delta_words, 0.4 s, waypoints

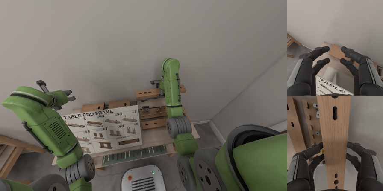R 131 519 497, -3 98 22, -18 -22 96, 52, tips 18 -34 146, 18 34 146, -18 34 146, -18 -35 146. L -431 407 330, -35 71 61, 84 -6 55, 29, tips 18 22 147, 18 -22 147, -18 -22 147, -18 22 147. Base. Camera 1585, 0 75 66, 100 0 0

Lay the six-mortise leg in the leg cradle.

R right 9 down 111 near 11 cw 1 close 14t500532489i500456482m500457482r500544482 L right 1 away 1 tipaway 0 close 1i500500500m500500500r500501500 B500500500
